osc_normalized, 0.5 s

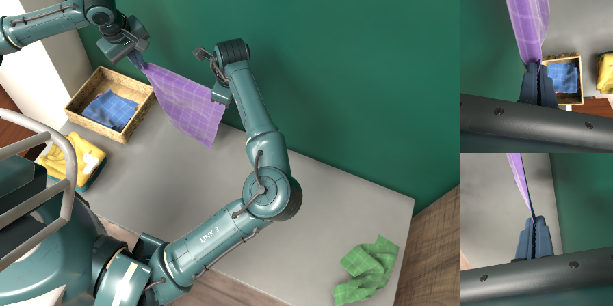R 537 -197 1137, 21 9 -97, 98 0 21, 2. L 532 53 1155, 21 -14 -97, -85 45 -25, 2. Base. Camera -15 -396 1911, 46 15 -88, 39 -92 5

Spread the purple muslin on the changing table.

[0.012, -0.001, 0.011, -0.020, 0.000, 0.000, 1.00, 0.012, -0.001, -0.006, -0.004, -0.002, 0.008, 1.00, 0.000, 0.000, 0.000]
